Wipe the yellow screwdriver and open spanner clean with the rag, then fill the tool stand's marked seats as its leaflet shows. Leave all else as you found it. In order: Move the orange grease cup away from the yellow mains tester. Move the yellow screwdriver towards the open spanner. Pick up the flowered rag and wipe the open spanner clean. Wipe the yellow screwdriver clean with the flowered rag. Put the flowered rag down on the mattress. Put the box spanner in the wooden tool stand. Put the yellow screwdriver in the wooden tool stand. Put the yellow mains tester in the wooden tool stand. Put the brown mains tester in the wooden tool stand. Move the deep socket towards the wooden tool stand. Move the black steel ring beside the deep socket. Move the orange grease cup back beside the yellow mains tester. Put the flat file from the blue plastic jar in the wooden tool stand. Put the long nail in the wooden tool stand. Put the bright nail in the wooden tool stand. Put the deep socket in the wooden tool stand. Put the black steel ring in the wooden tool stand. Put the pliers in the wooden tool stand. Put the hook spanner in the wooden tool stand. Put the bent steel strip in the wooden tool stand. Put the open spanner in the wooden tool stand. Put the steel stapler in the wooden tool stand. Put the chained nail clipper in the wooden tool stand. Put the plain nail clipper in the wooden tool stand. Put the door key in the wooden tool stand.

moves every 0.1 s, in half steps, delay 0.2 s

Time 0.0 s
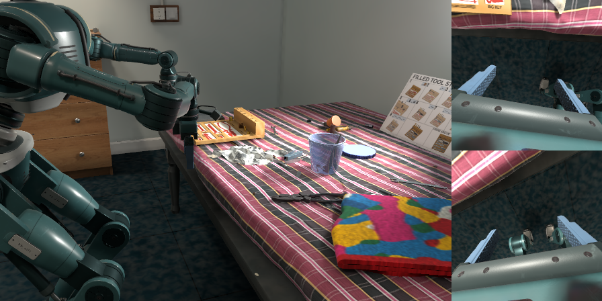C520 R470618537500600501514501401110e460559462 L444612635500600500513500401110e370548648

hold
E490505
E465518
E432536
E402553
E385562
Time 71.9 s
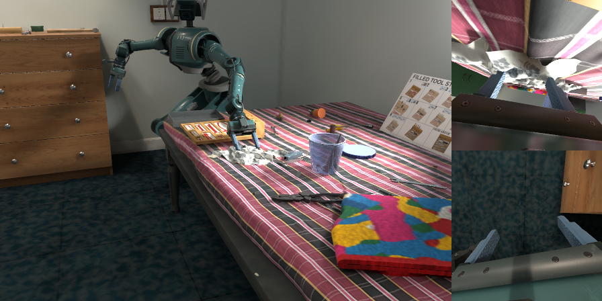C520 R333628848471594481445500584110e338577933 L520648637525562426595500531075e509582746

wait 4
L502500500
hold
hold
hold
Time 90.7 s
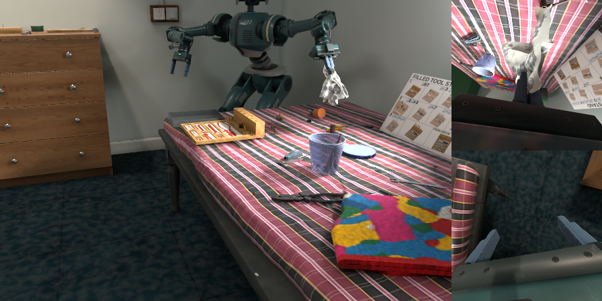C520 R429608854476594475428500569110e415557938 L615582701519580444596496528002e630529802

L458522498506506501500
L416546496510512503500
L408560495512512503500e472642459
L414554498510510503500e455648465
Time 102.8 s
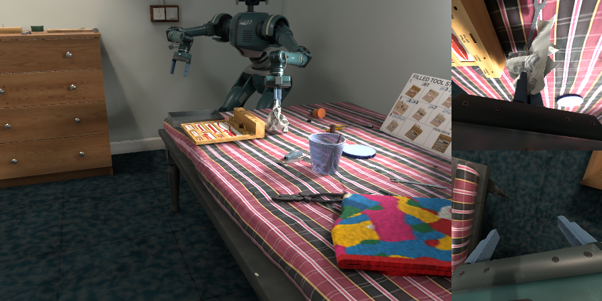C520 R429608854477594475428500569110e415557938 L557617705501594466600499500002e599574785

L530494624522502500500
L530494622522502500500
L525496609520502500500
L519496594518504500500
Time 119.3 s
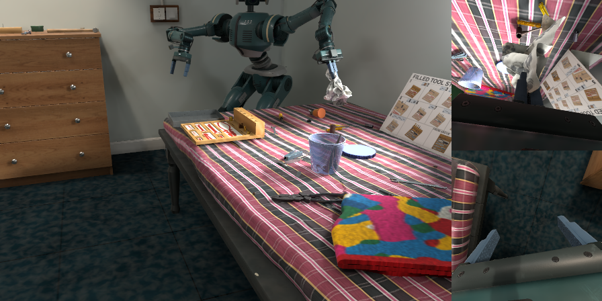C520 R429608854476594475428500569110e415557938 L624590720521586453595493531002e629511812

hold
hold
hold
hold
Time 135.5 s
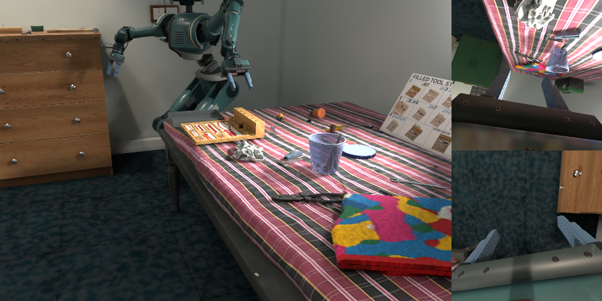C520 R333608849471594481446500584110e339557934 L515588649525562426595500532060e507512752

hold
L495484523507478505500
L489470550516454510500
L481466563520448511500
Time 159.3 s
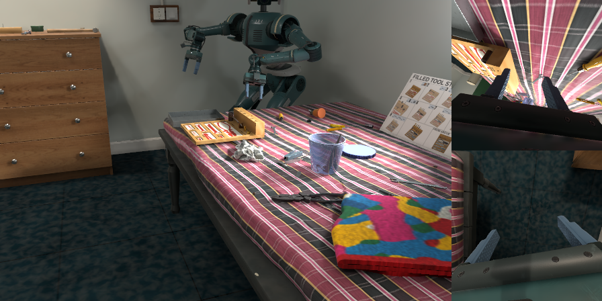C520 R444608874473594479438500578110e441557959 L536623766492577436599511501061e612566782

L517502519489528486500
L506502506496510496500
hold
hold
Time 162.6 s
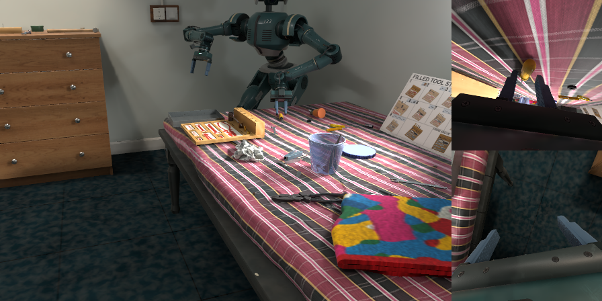C520 R459608860477594474425500566110e442557943 L571646768496573432600500494033e640572801

hold
L500500500
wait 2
L500506500
L500510500
L500512500
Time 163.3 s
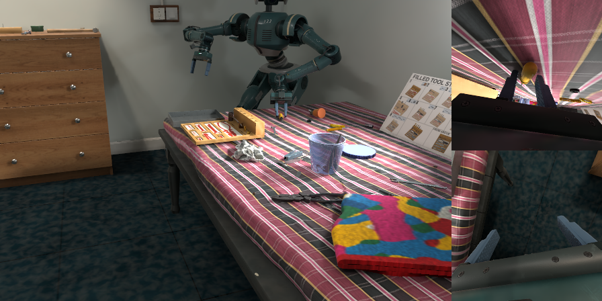C520 R459608860477594474425500566110e442557943 L571648767496573432600500494033e640573801

L500500500
hold
hold
hold
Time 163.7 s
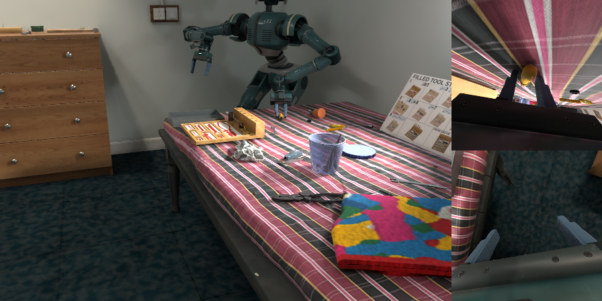C520 R459608860477594474425500566110e442557943 L571649767496573432600500494033e639573801

hold
hold
hold
L500502498500500500467
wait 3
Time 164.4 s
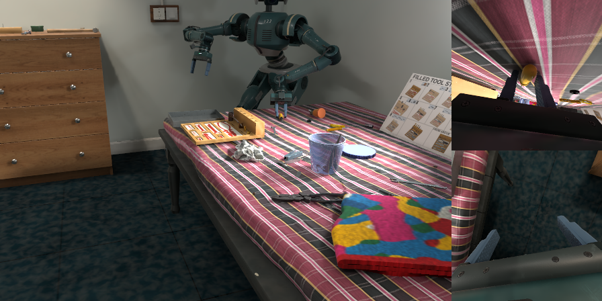C520 R459608860477594474425500566110e442557943 L571649767496573432600500494027e639573801

hold
hold
L498470502502502502500
L496440499503500505500
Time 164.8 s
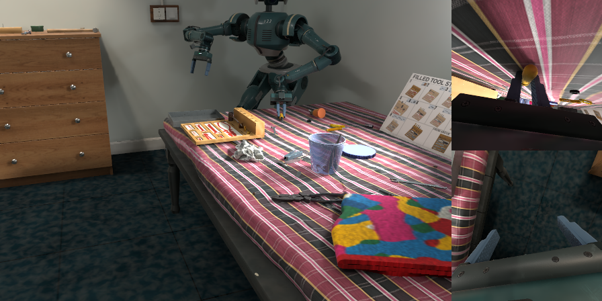C520 R459608860477594474425500566110e442557943 L571649766496573432600500494018e639573801

L487432490511488510500
L474444484520476517500
L465454479525468522500
L459462476529466526500
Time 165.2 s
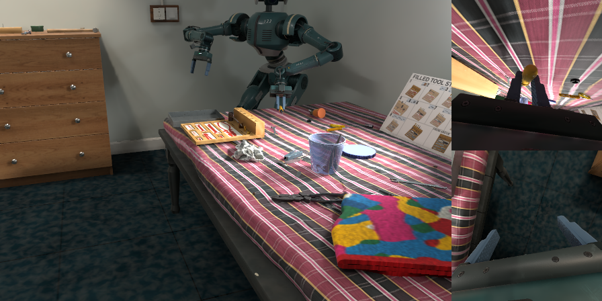C520 R459608860477594474425500566110e442557943 L568636765496578438600508503018e641568800

L457464474530464528500
L457464474532462529500
L455464474533462527500
L455462474531462526500
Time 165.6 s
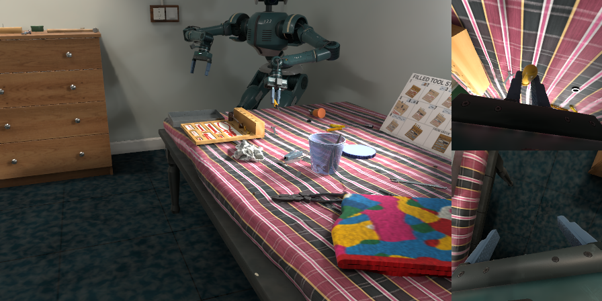C520 R459608860477594474425500566110e442557943 L560629760494588453593522529018e637567798

L455462476530464528500
L455462476530464528500
L455462474531462526500
L453462473531462526500
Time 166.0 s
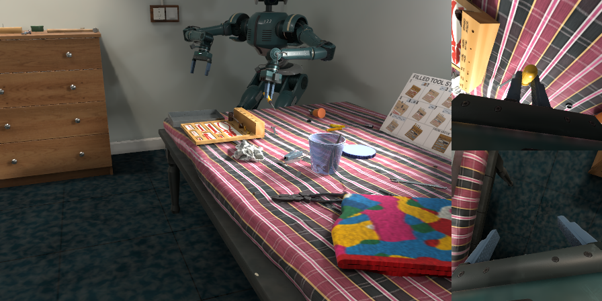C520 R459608860477594474425500566110e442557943 L549619754484596476572528564018e628568794

L453460473530462528500
L453460473530464528500
L453458471530464528500
L453458471531462526500
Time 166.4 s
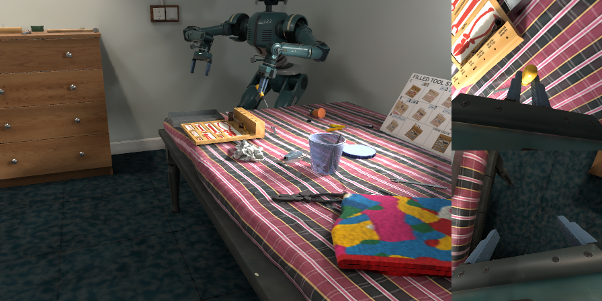C520 R459608860477594474425500566110e442557943 L538611748468595492544522587018e619568792

L454458469531462526500
L455464472529464526500
L466490479521474521500
L482516487513484512500
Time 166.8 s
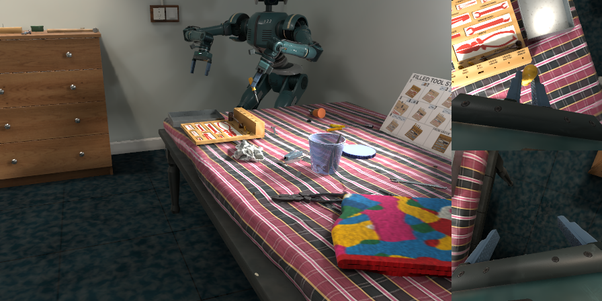C520 R459608860477594474425500566110e442557943 L529603742453588502518508598018e611568791

L491518495
L498508498
hold
hold
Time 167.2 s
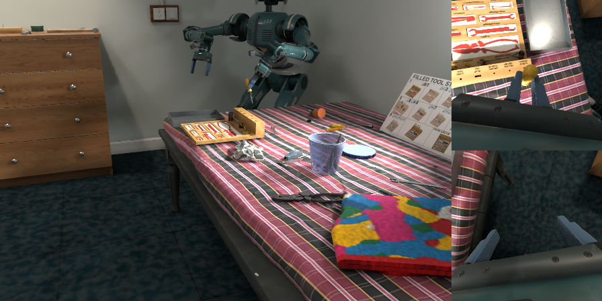C520 R459608860477594474425500566110e442557943 L525604740446584503507501600018e607569791

L484500502500500514500
L465500503500502526500e503514505
L459500505502502531500
L463500503502502529500
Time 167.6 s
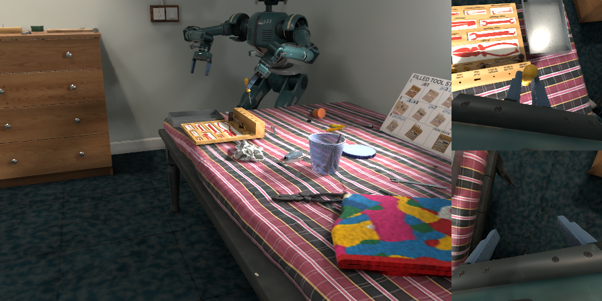C520 R459608860477594474425500566110e442557943 L522605740438578504508501600018e608571792

L478510501501500520500
L490516499499500510500
L496512499
hold
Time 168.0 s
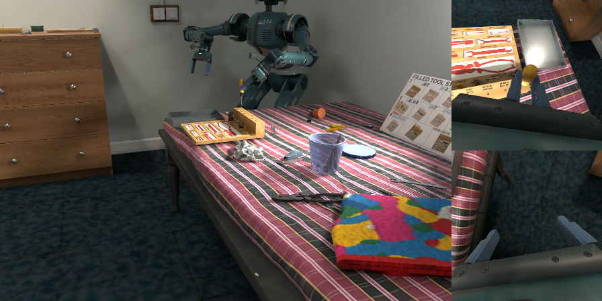C520 R459608860477594474425500566110e442557943 L516606740427568505508502600018e607575793

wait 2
L500502502
L500508500
L502512500
L500512500
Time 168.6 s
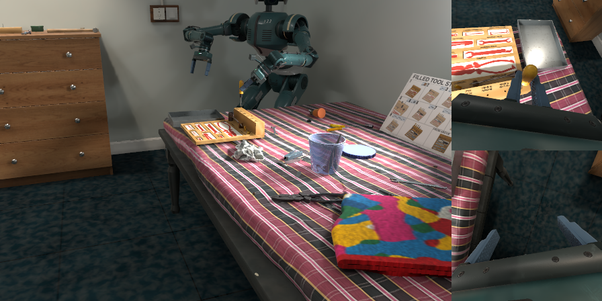C520 R459608860477594474425500566110e442557943 L516607740427568505508502600018e607576793

L500510500
L500510500
L500512500
L500512500
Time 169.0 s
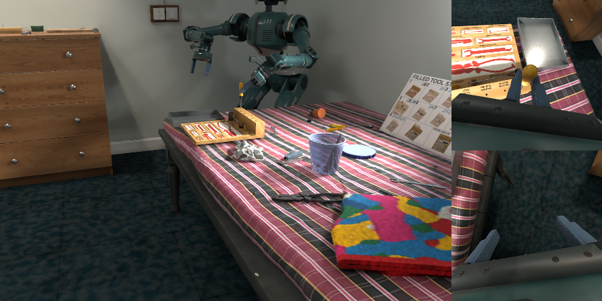C520 R459608860477594474425500566110e442557943 L516609740427568505509502600018e606577794

L500510500
L500510500
L500512500
L500512500
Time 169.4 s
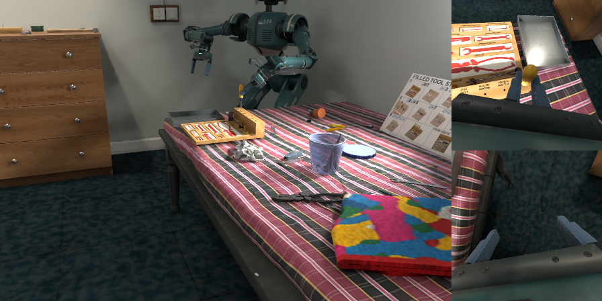C520 R459608860477594474425500566110e442557943 L516612740427568505509502600018e606578794

L500510500
L502510500
L502512500
L500512500
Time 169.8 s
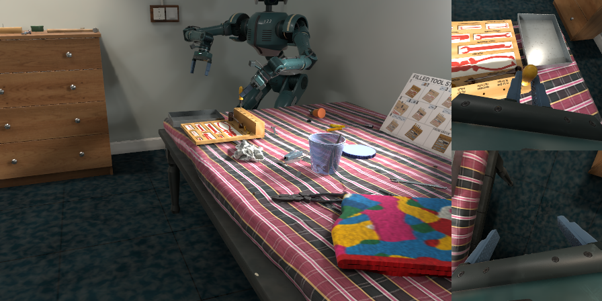C520 R459608860477594474425500566110e442557943 L516614740427568505508502600018e606578795

L498510500
L500510500
L500512500
L500512500
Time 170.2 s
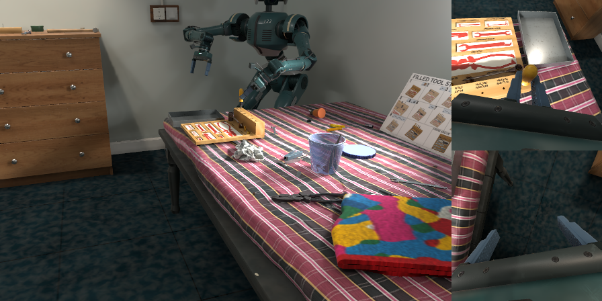C520 R459608860477594474425500566110e442557943 L516617740427568505508502600018e605579795

L500510500
L500510500
L500512500
L500512500
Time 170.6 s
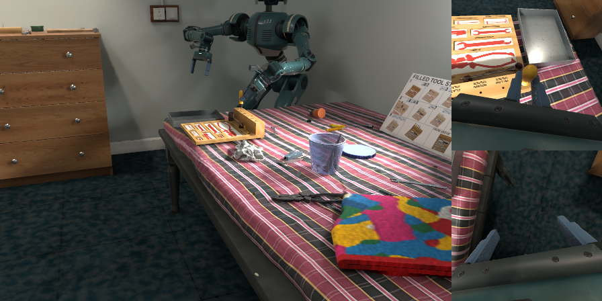C520 R459608860477594474425500566110e442557943 L516619740427568505509502600018e605580795

L500510500
L500512500
L500500500
hold
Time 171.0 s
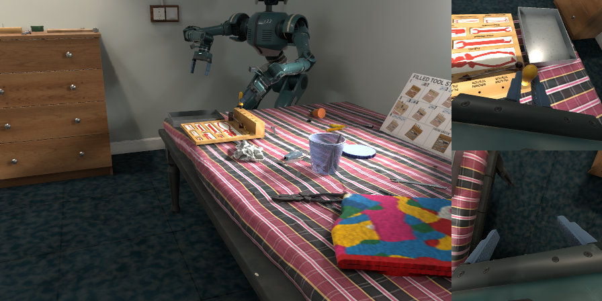C520 R459608860477594474425500566110e442557943 L516621740426567505509502600018e604581796

hold
hold
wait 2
L500500500500500500512
hold
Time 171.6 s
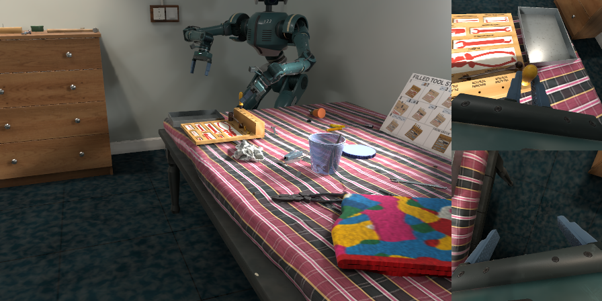C520 R459608860477594474425500566110e442557943 L516621740427568505509502600018e604581796

hold
hold
hold
hold
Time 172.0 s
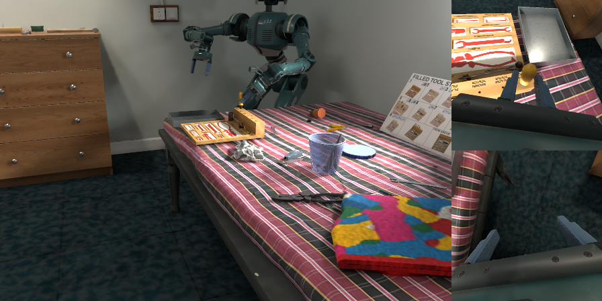C520 R459608860477594474425500566110e442557943 L516621740427568505509502600030e604581796

hold
hold
L516476498
L533454498
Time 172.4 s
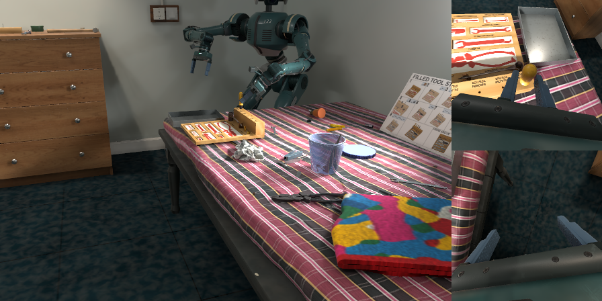C520 R459608860477594474425500566110e442557943 L516621740427568505509502600030e604581796

L551446497499500494500
L565456495498502484506
L590490492494506467500
L612528491490508452506
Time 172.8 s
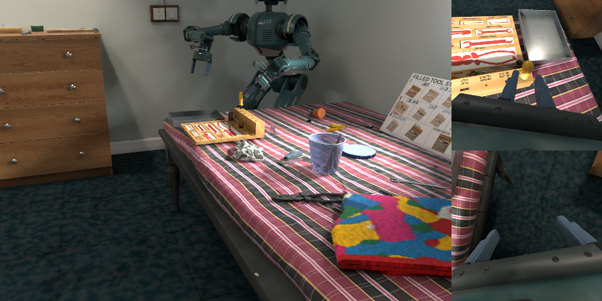C520 R459608860477594474425500566110e442557943 L522613740428569504508502600030e611578795

L623542488487508446500
L627542487487508444505
L627542487489508444500
L627540487489506444505
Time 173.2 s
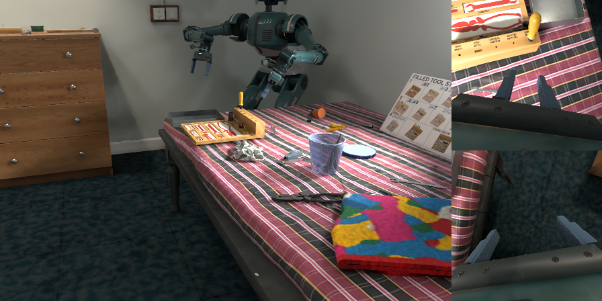C520 R459608860477594474425500566110e442557943 L549617738459591501515506599044e623571794

L627538485487506444500
L627536487487508444504e526484503
L627536487487508444500e524486503
L627534485487508444505
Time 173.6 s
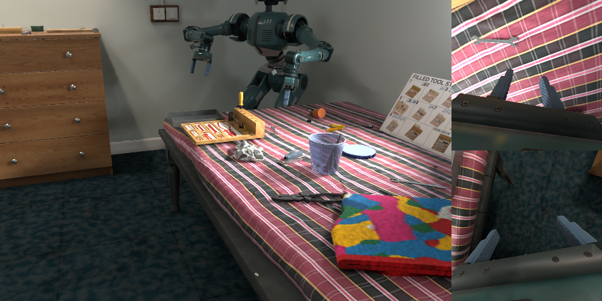C520 R459608860477594474425500566110e442557943 L577626735500600493523507597054e629567794

L625532487489508444500
L625530487489506446505
L625528485487506446500
L617526488489508448500
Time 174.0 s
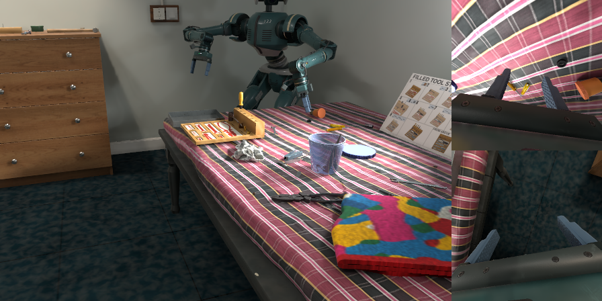C520 R459608860477594474425500566110e442557943 L602632732535592485531504595059e632567795

L570516493492504467500
L523504497
hold
L498500500
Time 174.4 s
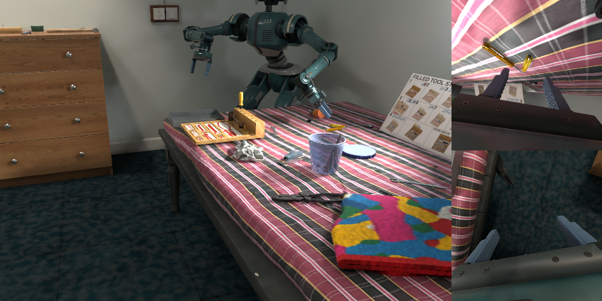C520 R459608860477594474425500566110e442557943 L625637729563574476535500594064e634569797

hold
hold
L498500502
L498502502
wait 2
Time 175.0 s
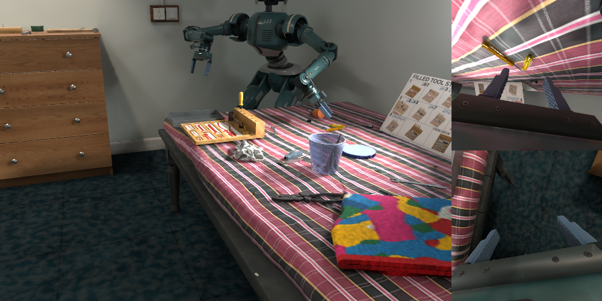C520 R459608860477594474425500566110e442557943 L625637729564573476535500594064e634569797

hold
L511510495500502500482
L519522493500504500464
L523528491500504500500
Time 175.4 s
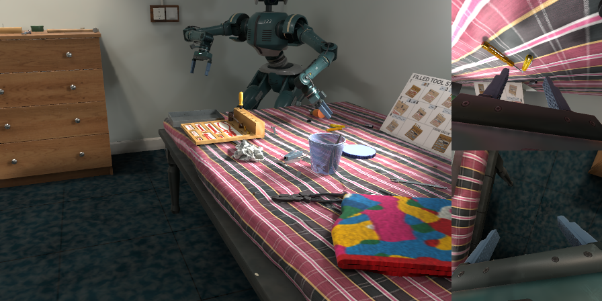C520 R459608860477594474425500566110e442557943 L625638729564573476535500594064e634569797

L523526491500504500500
L521524491
L519522493
L517520492
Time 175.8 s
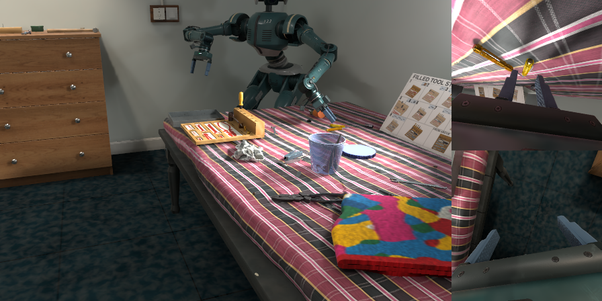C520 R459608860477594474425500566110e442557943 L630643727563573474538500593029e634570798

L517518492
L511512495
hold
hold
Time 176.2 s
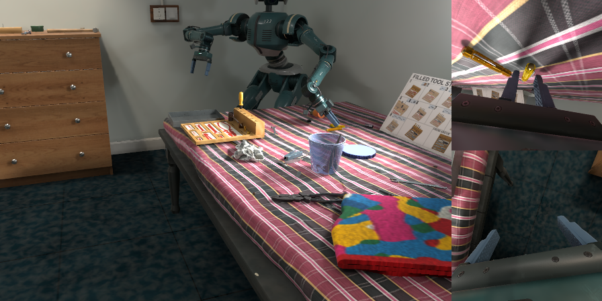C520 R459608860477594474425500566110e442557943 L634648726563573474538500593028e633573798

L500502500
L500506500
L500510500
L500510500
L500500500
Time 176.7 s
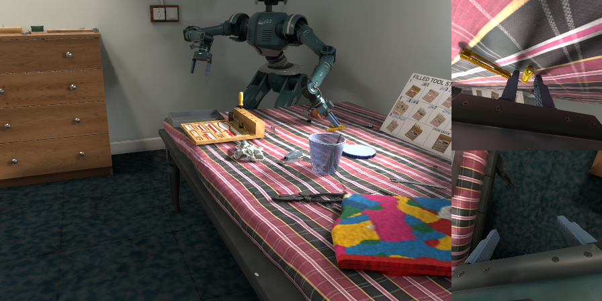C520 R459608860477594474425500566110e442557943 L634649726563573474538500592028e632573798

hold
hold
hold
hold
hold
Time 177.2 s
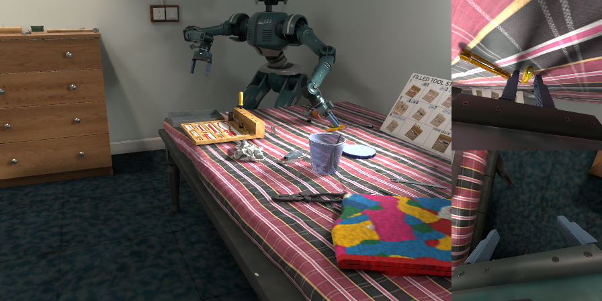C520 R459608860477594474425500566110e442557943 L634649726563573474538500592028e632573798

hold
L500502500500500500472
hold
hold
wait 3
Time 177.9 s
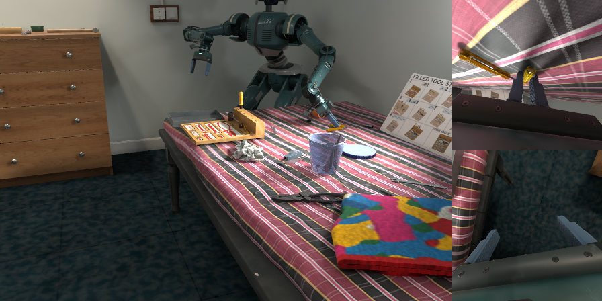C520 R459608860477594474425500566110e442557943 L634649726563573474538500592013e632573798

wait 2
L502468498
L498432498499500504500
L486406500504494515500
L467396504508486527500
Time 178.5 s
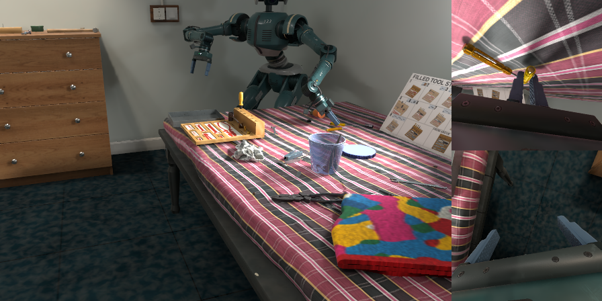C520 R459608860477594474425500566110e442557943 L634641726562574474538501592013e636569798

L453392506513482538500
L444394509514482542500
L430410509512480544500
L414430507510480544500
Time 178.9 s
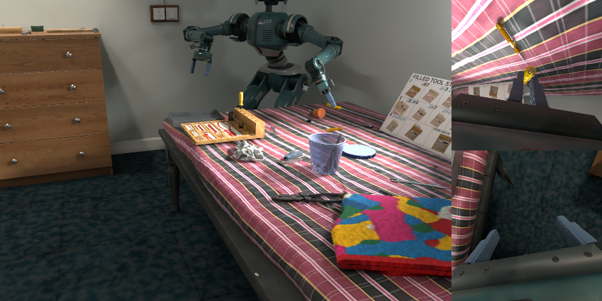C520 R459608860477594474425500566110e442557943 L624618727543589487527501596013e640560798

L396456506506482543500
L382476504502482545500
L370490505500482546500
L364498504500482546500e471512492
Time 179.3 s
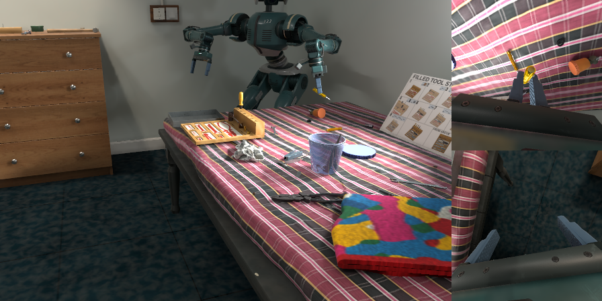C520 R459608860477594474425500566110e442557943 L602607728512599495512504599013e635560795

L362500503500482546500e471512492
L362498503500480546500
L362498503498480546500
L365498502498482546500
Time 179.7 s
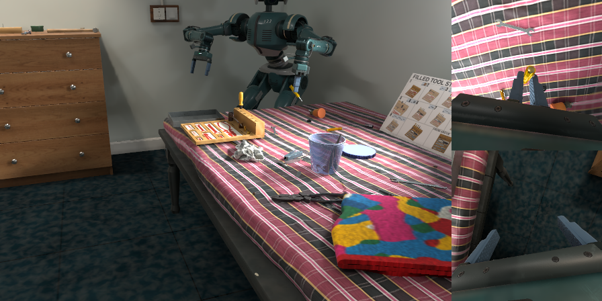C520 R459608860477594474425500566110e442557943 L572607729478597494496505600013e628563793

L365496500498482546500
L367496502498482546500
L367494500496482546500
L373496499494482544500
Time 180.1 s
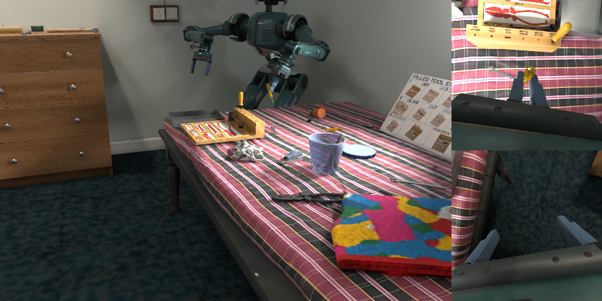C520 R459608860477594474425500566110e442557943 L546606729451587489482503598013e622568793

L405514499494486531500
L444532498493490519500
L476526499
hold
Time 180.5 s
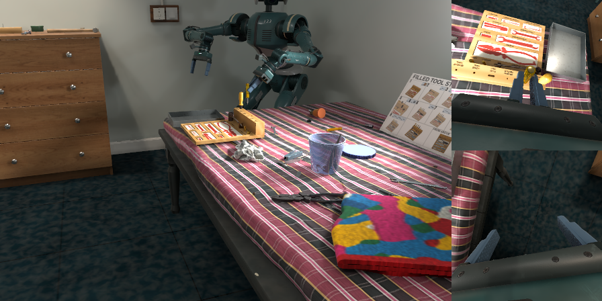C520 R459608860477594474425500566110e442557943 L521609729431569478470500595013e612578794

hold
L500502498500500500500
hold
L500500500
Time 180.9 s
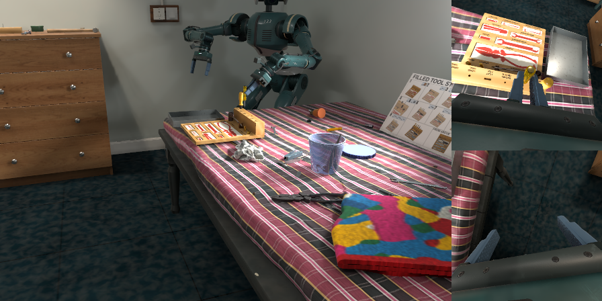C520 R459608860477594474425500566110e442557943 L520610729430568478469500595013e612578795

hold
L502508500
L500514500
hold
L500504500
